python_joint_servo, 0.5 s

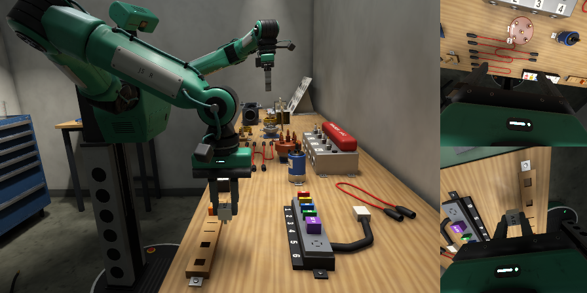R joints -23 119 -5 93 118 -61 -90, 492 -619 105, -1 0 -100, -100 -1 1, 27. L joints 109 18 -89 85 -72 98 -111, 588 19 297, 0 0 -100, 0 -100 0, 110. Torso joints 622. Base. Camera 580 -1149 377, -16 95 -26, 99 15 -7
right.servo_j([-0.408, 2.074, -0.094, 1.627, 2.067, -1.057, -1.574])
right.gripper.move(0.027)
left.servo_j([1.906, 0.314, -1.557, 1.491, -1.262, 1.710, -1.941])
left.gripper.move(0.110)
torso.move(0.622)
base.move(0.000, 0.000, 0.000)

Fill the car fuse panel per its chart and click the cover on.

right.servo_j([-0.888, 2.233, 0.267, 1.196, 2.277, -1.121, -1.733])
right.gripper.move(0.000)
left.servo_j([1.906, 0.315, -1.557, 1.493, -1.262, 1.710, -1.939])
